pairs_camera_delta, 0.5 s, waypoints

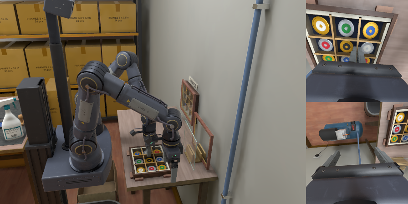R 66 266 1012, -1 90 43, -18 -42 89, 110. L -23 279 1378, -2 90 43, -19 -43 89, 4. Base. Camera 876, 1 -90 -43

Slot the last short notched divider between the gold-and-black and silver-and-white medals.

R: position x=+0 y=+0 z=+0 rotation rx=+0.0 ry=+0.0 rz=-0.1 | L: position x=+6 y=+7 z=+4 rotation rx=+0.0 ry=+0.6 rz=-1.1 grip=-4 | base forward=+0 left=+0 turn_left=+0.0
